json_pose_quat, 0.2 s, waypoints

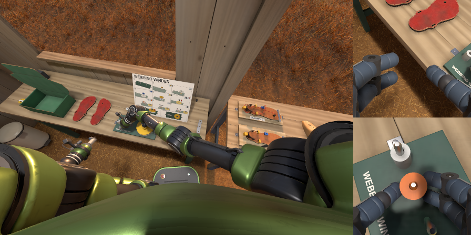R 499 357 836, 34 49 -80, 83 -56 1, 21, tips 0 -19 146, 12 20 146, -12 18 146. L 320 479 993, 65 40 -65, 53 -85 1, 31, tips 0 25 146, 12 -23 147, -12 -23 146. Base. Head -4 62. Camera 96 -3 1636, 47 -3 -88, -7 -100 0
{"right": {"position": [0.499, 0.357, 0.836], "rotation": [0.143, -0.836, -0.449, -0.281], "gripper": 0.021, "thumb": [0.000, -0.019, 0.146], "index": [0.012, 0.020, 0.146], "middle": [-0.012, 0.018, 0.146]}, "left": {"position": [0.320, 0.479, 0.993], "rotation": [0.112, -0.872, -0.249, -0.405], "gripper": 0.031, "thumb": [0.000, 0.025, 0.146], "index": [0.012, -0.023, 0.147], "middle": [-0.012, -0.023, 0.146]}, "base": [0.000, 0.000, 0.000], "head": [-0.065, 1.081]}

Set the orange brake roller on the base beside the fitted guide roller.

{"right": {"position": [0.499, 0.357, 0.835], "rotation": [0.143, -0.837, -0.449, -0.279], "gripper": 0.025, "thumb": [0.000, -0.021, 0.146], "index": [0.012, 0.023, 0.146], "middle": [-0.012, 0.022, 0.146]}, "left": {"middle": [-0.012, -0.024, 0.146]}}
